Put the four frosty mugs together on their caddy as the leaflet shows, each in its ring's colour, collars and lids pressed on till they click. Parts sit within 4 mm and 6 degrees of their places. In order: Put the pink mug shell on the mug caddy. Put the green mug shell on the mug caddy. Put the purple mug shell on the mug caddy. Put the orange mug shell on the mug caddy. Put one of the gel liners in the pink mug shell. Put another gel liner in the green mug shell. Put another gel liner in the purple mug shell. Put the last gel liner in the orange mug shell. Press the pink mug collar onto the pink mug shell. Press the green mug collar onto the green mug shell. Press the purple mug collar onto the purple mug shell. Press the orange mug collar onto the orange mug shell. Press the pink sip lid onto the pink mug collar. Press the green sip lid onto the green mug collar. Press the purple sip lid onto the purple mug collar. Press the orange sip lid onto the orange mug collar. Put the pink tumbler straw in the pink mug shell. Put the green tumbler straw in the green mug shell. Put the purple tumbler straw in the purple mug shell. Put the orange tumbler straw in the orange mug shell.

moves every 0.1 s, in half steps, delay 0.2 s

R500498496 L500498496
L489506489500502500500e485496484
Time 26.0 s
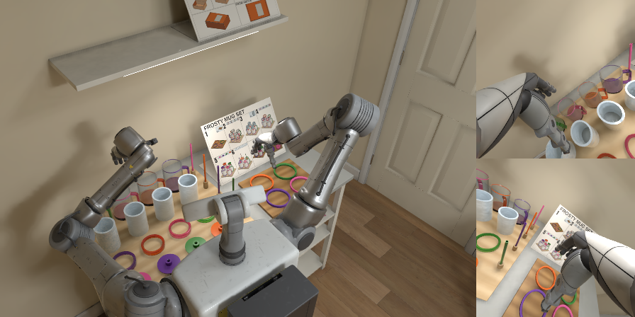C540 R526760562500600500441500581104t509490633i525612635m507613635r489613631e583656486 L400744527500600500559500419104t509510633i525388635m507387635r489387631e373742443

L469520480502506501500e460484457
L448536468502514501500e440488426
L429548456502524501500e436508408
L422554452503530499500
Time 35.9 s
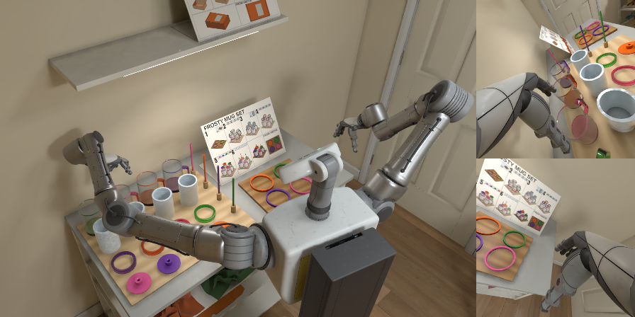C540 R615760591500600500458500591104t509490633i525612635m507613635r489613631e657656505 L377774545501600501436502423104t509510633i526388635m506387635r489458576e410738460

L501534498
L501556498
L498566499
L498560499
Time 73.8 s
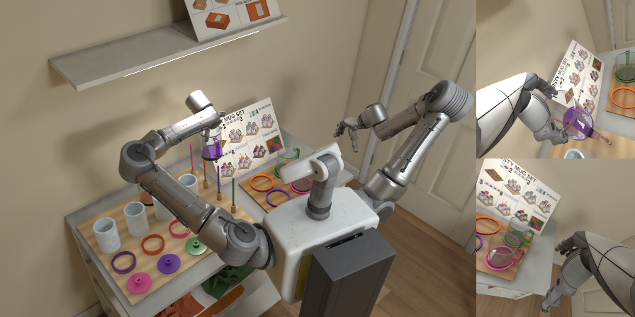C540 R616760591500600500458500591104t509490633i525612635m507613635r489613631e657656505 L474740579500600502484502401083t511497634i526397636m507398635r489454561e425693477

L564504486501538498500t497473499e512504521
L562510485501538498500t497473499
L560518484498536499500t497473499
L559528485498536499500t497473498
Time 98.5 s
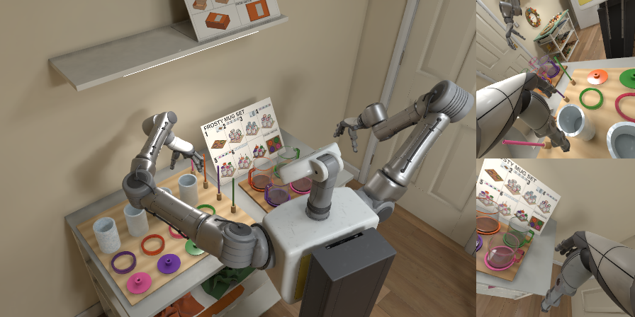C540 R616760591500600500458500591104t509490633i525612635m507613635r489613631e657656505 L445776565500600500400500500101t509508634i526390635m507390635r489457571e421727482

hold
hold
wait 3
L500520497
L500542497
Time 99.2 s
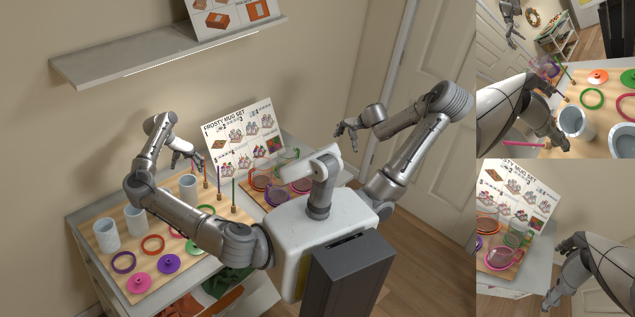C540 R616760591500600500458500591104t509490633i525612635m507613635r489613631e657656505 L446777565500600500400500500101t509508634i526390635m507390635r489457571e421727482

L498556496
L498554499
L500544497
L501530496
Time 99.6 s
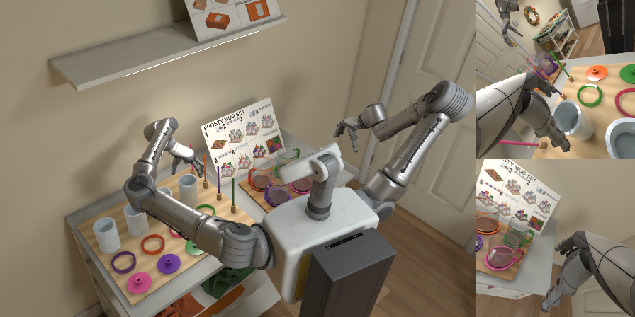C540 R616760591500600500458500591104t509490633i525612635m507613635r489613631e657656505 L445787565500600499400500500101t509508634i526390635m507390635r489457571e421733482

L501524496502500501500
L500522497e504506505
hold
L500502497
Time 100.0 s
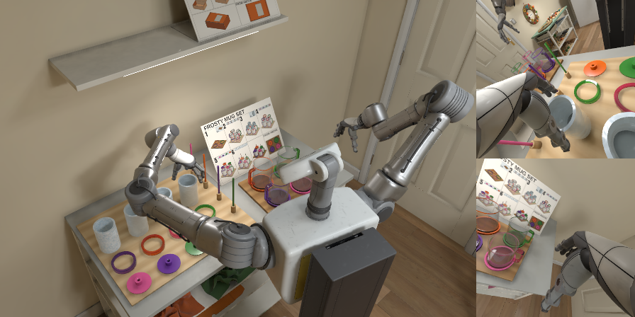C540 R616760591500600500458500591104t509490633i525612635m507613635r489613631e657656505 L446793565500600500400500500101t509508634i526390635m507390635r489457571e421736482

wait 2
Lt500498500i500502500m500502500
Lt501495500i500506500m500505500
Lt501492500i500509500m500509500
Lt502491500i500510500m500510500
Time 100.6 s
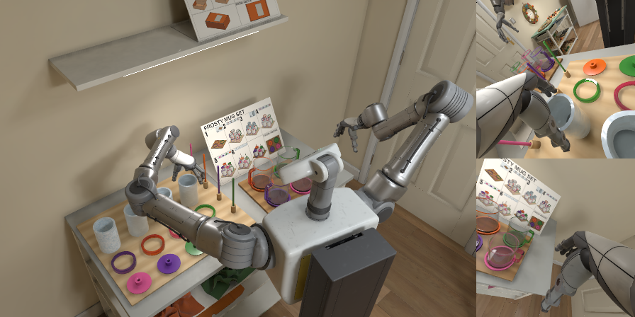C540 R616760591500600500458500591104t509490633i525612635m507613635r489613631e657656505 L446794565500600500400500500100t509507634i526390635m507391635r489457571e421736482

Lt502490500i500510500m500511500
Lt502489500i500510500m500511500
Lt500499500i499500500m499500500
Lt500490501i499503501m500503500r500499499
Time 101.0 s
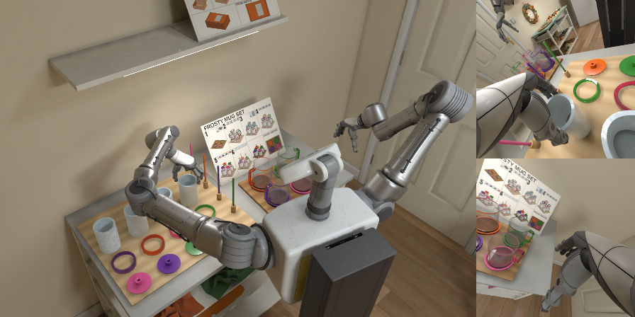C540 R616760591500600500458500591104t509490633i525612635m507613635r489613631e657656505 L446794565500600500400500500078t511497634i526403635m507402635r489457571e421736482

Lt501479500i499508500m500508499r500500497
Lt501472498i499513500m500513498
Lt501473498i499513500r500500497
L501498498t501473498i499514500m500514499r500500497
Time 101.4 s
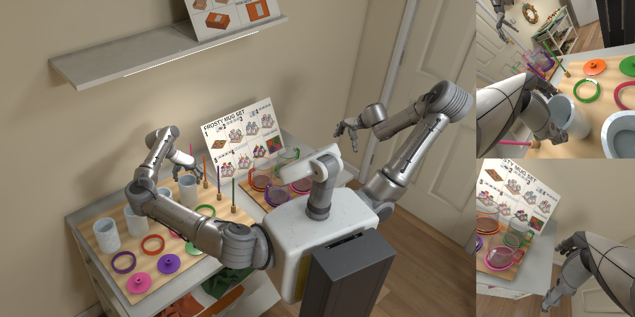C540 R616760591500600500458500591104t509490633i525612635m507613635r489613631e657656505 L445794565500600500400500500076t511496634i526403636m507403635r489456570e421736482

Lt501473498r500500497
Lt501473498r500500497
Lt501473498r500499497
L500494497t501473498r500499497
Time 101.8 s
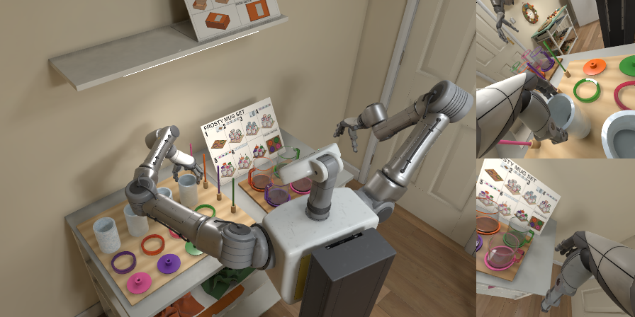C540 R616760591500600500458500591104t509490633i525612635m507613635r489613631e657656505 L445794565500600500400500500075t511495634i526404636m507403635r489457566e421736482

L501474498t501473498r500499497
L504448498t501473498
L514420498500498500500t501473498m499514498r500499498
L523402499t501473498
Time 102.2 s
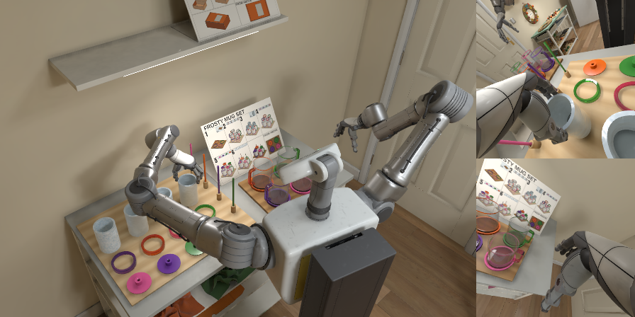C540 R615760591500600500458500591104t509490633i525612635m507613635r489613631e657656505 L446791565500600500400500500075t511495634i526404636m507403636r489456562e421734482

L532392503500496500500t501473498r500498499e508446510
Re500500510 L537394504500496500500t500473498e511444512
L538394505500494500500t500473498e512448514
L538394505500494500500t500473498e516450516
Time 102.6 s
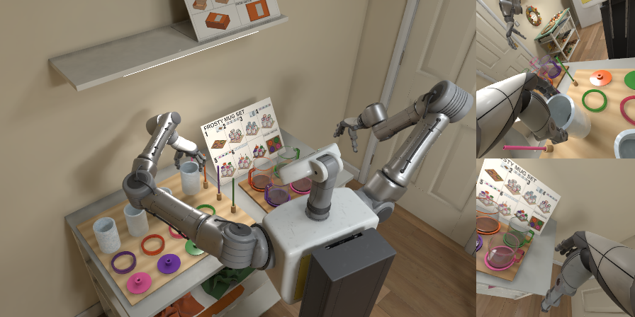C540 R616760591500600500458500591104t509490633i525612635m507613635r489613631e657656505 L451771566499600500400499497075t511495634i526404636m507403635r489454560e421723483

L541396504500494497500t500473498e519452515
L544398504500494497500t500473498e522452518
L550414506500492500500t500473498e523456519
L561432506500492500500t500473498m500513498e525462520
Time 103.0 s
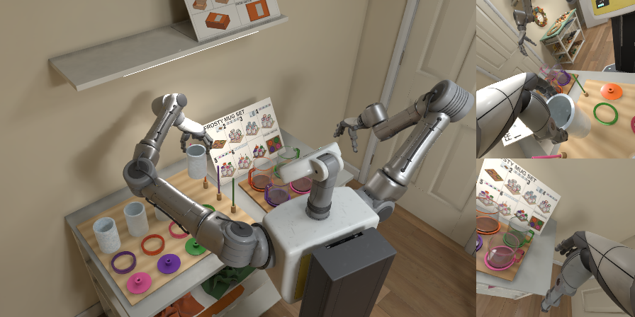C540 R616760591500600500458500591104t509490633i525612635m507613635r489613631e658656505 L459749567500600500400500493075t511495634i526404636m507404635r489453560e424712485

L581458510500494500500t500473498e527476524
L597480514500494500500t500473498e531486532
L606494516501492498500t500473498e530494533
L609500515501492498500t500473498e533496533
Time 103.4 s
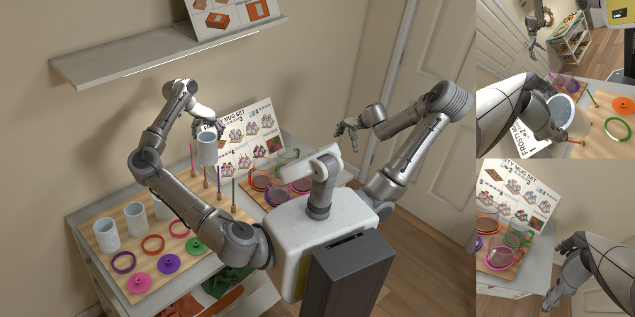C540 R616760591500600500458500591104t509490633i525612635m507613635r489613631e657656505 L474737570500600500401499488075t511495634i526404636m507404635r489453560e430706490

L607504514501492498500t500473498e536496535
L607510514501492498500t499473498e541498539
L609514515501492498500t499473498e544500538
L606518516503492500500t499473498e547502540
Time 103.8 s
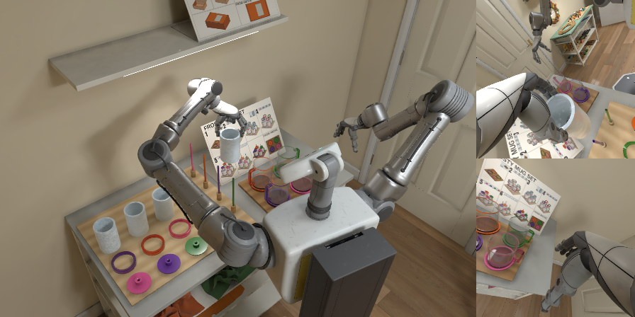C540 R616761591500600500458500591104t509490633i525612635m507613635r489613631e657656505 L494737573499600499402499483075t511495634i526404636m507404635r489453560e435705495

L606518516503492500500t499473498e552504541
L607516514501492498500t499473498e557500540
L607516514501492498500t499473498e563500542
L606516516503492500500t499473498e566500539
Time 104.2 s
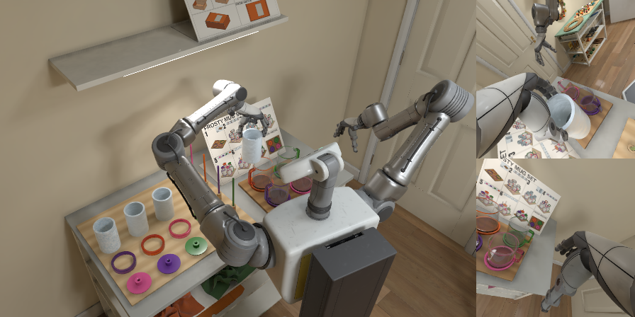C540 R616760591500600500458500591104t509490633i525612635m507613635r489613631e657656505 L517741577499600499403499477075t511495634i526404636m507404635r489453560e445704503

L606518516503492500500t499473498e571498538
L606516516503492500500t499473498
L608516517503494500500t499473498
L606516516504494498500t499473498
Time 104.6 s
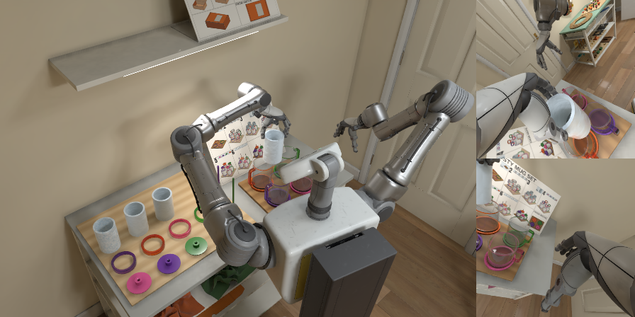C540 R616760591500600500458500591104t509490633i525612635m507613635r489613631e657656505 L543745582499600499404499471075t511495634i526404636m507404635r489453560e463703513

L602516515502494497500t499473498e585506528
L594516512501494498500t499473498e586504524
L572510509t499473498e570502515
L547506506t498473498e549508510
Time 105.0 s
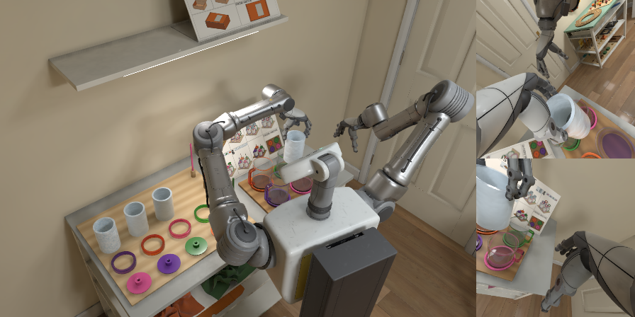C540 R616760591500600500458500591104t509490633i525612635m507613635r489613631e657656505 L565749586500600499406500467075t511495634i526404636m507404635r489453560e481703518

L525502503t498473498
L513500499t498473498
Lt498473498m501513499
Lt498473498
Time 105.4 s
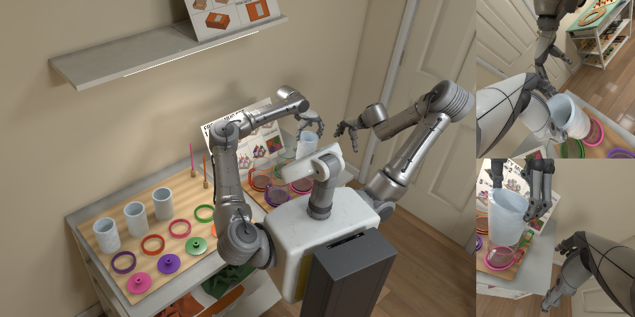C540 R616760591500600500458500591104t509490633i525612635m507613635r489613631e657656505 L575751587500600499406500466075t511495634i526404636m507404635r489453560e488704520

Lt498473498
Lt498473497
Lt498473497
Lt498473497
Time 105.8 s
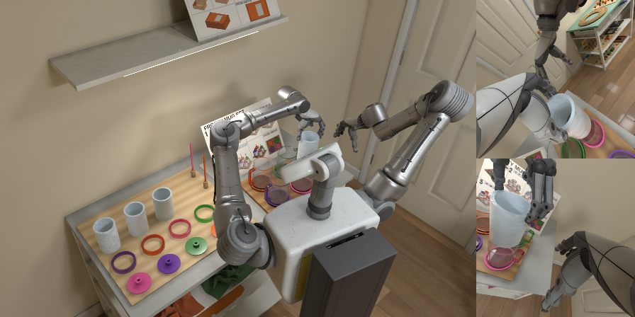C540 R616760591500600500458500591104t509490633i525612635m507613635r489613631e657656505 L575751587500600500406500466075t511495634i526404636m508403635r489453560e488704520

L498498496t498473498
L496498495t498473498m500514498
Lt498473498
Lt498473498
Lt498473498
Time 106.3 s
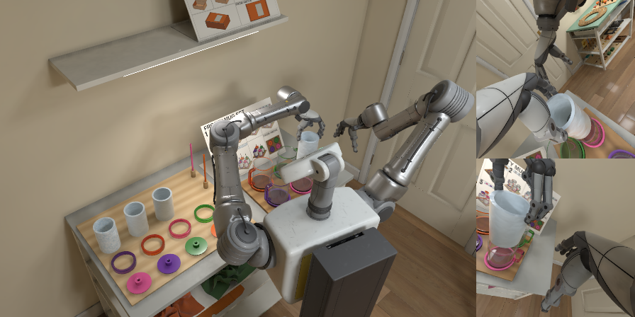C540 R616760591500600500458500591104t509490633i525612635m507613635r489613631e657656505 L575751587500600500406500466075t511495634i526404636m508404635r489453560e487704520

Lt498473498
Lt498473498
Lt498473498
Lt498473498
Lt498473498
Lt498473498
Lt498473498
Lt498473498
L498508496t498473498
L498528496t498473498
L500540497501500498500t498473498
L500538497t498473498
